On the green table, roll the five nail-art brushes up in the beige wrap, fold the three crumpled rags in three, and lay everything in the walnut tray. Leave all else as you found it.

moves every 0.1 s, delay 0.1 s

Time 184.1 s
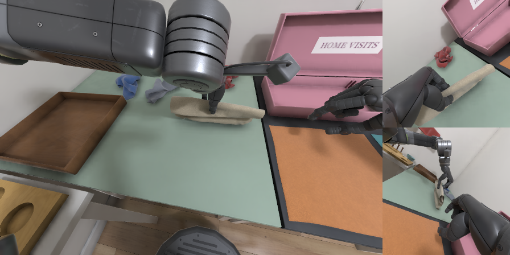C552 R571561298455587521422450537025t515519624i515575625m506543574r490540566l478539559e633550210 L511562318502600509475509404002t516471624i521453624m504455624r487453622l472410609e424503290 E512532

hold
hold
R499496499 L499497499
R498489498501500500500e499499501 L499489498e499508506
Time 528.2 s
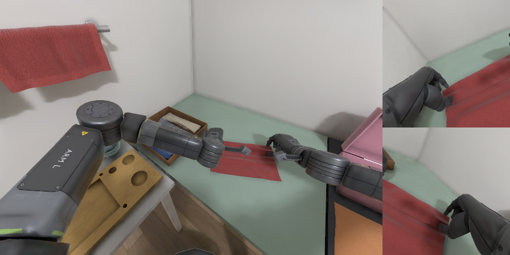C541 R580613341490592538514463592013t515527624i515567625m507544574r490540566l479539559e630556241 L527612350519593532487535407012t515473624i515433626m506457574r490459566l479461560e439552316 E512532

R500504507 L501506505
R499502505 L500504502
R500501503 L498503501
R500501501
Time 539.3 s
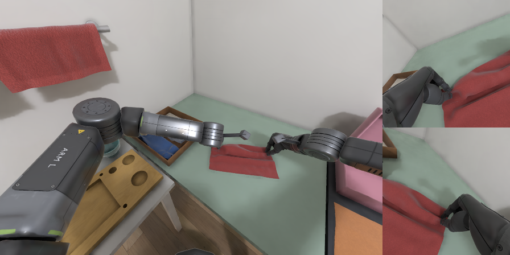C541 R580615338486599507515495599000t516540625i520551626m507545563r490543556l478542551e627547248 L527614349515599506486508401000t515463626i519449626m507455563r490457556l478459551e439550316 E512532

R499498504t499489500i496513500m500499507l501498507 L499499503t500509499i496484501m500501507r500502508l501503506
R499498504t501488500i497515500m500500506l501499504 L500499503t501511499i498485499m500500506r500501505l501501507
R499499503t501489500i498513500m500500503r500500502 L500499503t500510500i498488500m500500506
R500499503t500496500i499505500m499500502r500500502l500500502 L500499503t500504500i499496499m500501503r500500502
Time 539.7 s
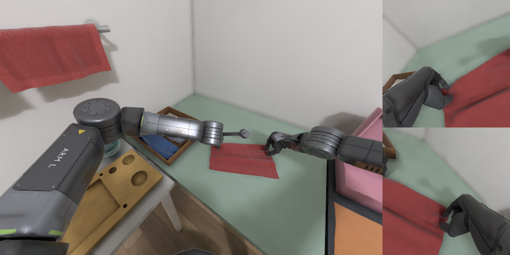C541 R580615340486599507515495599011t515528624i515565625m507544571r490541562l479540556e626547249 L527614351515599506486508401012t515472624i515434625m507456572r490459563l479461558e439550316 E512532

R500499503m499500502r500500502 L499499503i500499500m500500502r500500502
R500498503m500500502r500500502 L500499502i500501500r500500502l500500501
R499498503m500500502r500500502l500500502 L500498502r500500502
R499495503 L500495502
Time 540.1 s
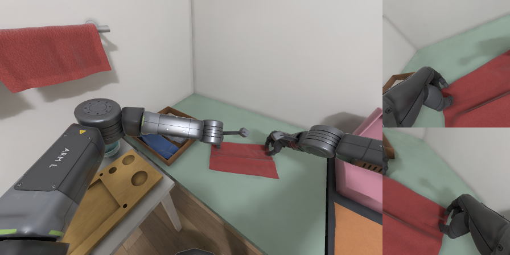C541 R581615341486599507515495599013t515527625i515567626m506543573r490541564l478539558e626547250 L528614352515599506486508401013t515473624i515433625m507457574r490459565l479461560e439550316 E512532

R499492501r500500502 L499492501e500494500
R500487500e499492500 L498489500e500491500
R499485497 L498487498
R498482493 L498484493
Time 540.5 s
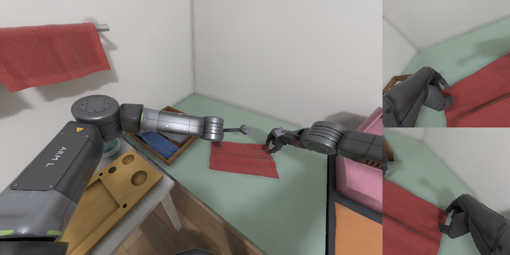C541 R581611342486599507515495599013t515527625i515567626m506543574r490541566l478539560e626545249 L528611352515599506486508401013t515473624i515434625m507457574r490459566l479461560e439548316 E512532

R497483487 L497484487
R496485480 L496485479
R496489476 L495488476
R497493482 L496493482
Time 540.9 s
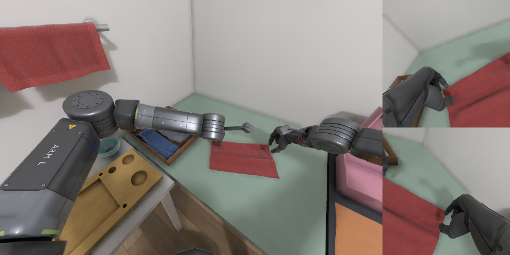C541 R580605336486599507515495599013t515527625i515567626m506543574r490541566l478539560e627542246 L527605346515599506486509401013t515473624i515434625m507457574r490459566l479461560e438544315 E512532

hold
R498499499
hold
hold
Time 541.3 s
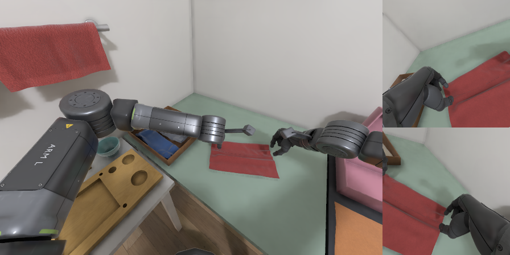C541 R579605333486599507515495599013t515527625i515567626m506543574r490541566l478539560e629543242 L526605344515599506486508401013t515473624i515434625m507457574r490459566l479461560e437544315 E512532

R498499492 L496499492
R498500485499499500500 L492500485499500500500e495497499
R497501479 L488502479498499500500e492498499
R497503477498499500500 L486503477497499500500e490499499
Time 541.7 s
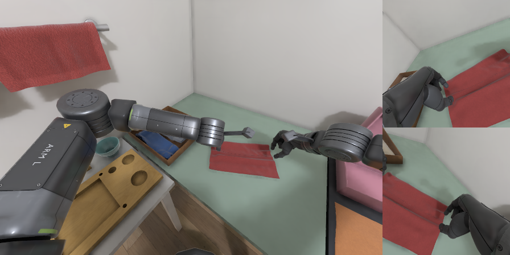C541 R579605330486599506514496599013t515527625i515567626m506543574r490541566l478539560e629543241 L524605340515599505486508401013t515473624i515434625m507457574r490459566l479461560e436543315 E512532

R496506477 L486506477497499500500e491501499
R497507478498499500500 L486507479497499501500
R497508480498499501500 L488509481497499501500
R498510483498499501500 L490510484497499501500
